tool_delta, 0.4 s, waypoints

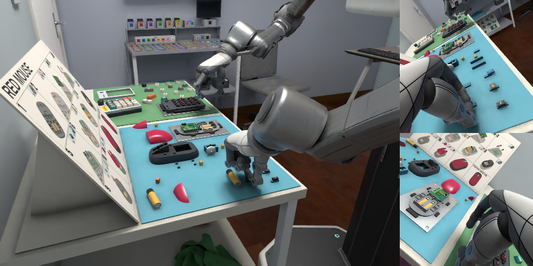R 30 305 893, -11 99 -12, -86 -16 -49, 21, tips 15 25 122, 17 77 124, 7 47 81, -11 43 72. L 105 352 509, 5 99 13, 44 9 -89, 0, tips 18 -43 123, 19 -58 124, 7 -47 75, -11 -44 67. Base. Camera 363, 0 44 90, 100 0 0

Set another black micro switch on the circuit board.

R500500500500500500499t500500500i500500500m500500500r499500500 L501495494500500500500t500496499i500502498m500500500r500500500 B500500500
